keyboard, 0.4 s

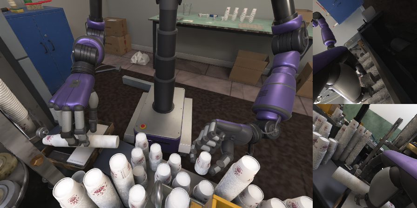R -275 472 354, 1 94 -35, -4 -35 -94, 67, tips 26 36 218, 42 129 220, 11 128 219, -17 71 114, -38 69 102. L 184 520 257, -61 -1 -79, 79 -1 -61, 26, tips 25 -46 218, 27 -120 219, 12 -77 115, -17 -73 102, -38 -71 93. Camera 1154, 1 66 75, 100 -1 0

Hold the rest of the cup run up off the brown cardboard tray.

R> d10 r1 ring 0 -1 0 little 1 -1 1 L> x15
